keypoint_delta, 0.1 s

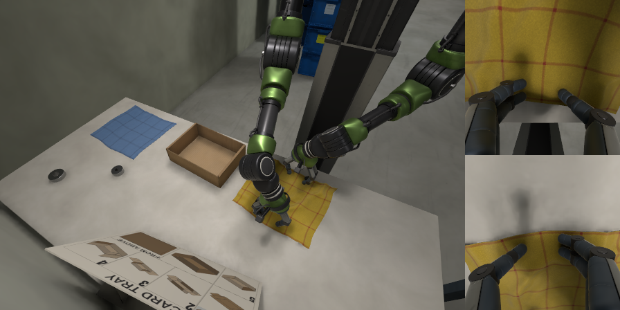R 113 676 308, -1 100 0, -81 -1 58, 48, tips 0 -33 145, 12 32 146, -12 32 146. L 240 676 479, 1 100 -1, -81 1 58, 49, tips 0 33 145, 12 -33 146, -12 -33 147. Base. Camera 693, -1 76 66, 100 2 0

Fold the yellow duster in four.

R501504500493500505505499497t500506500i500496499m500495499 L499503500507501496494501505t500494499i500505500m500505499 B500500500
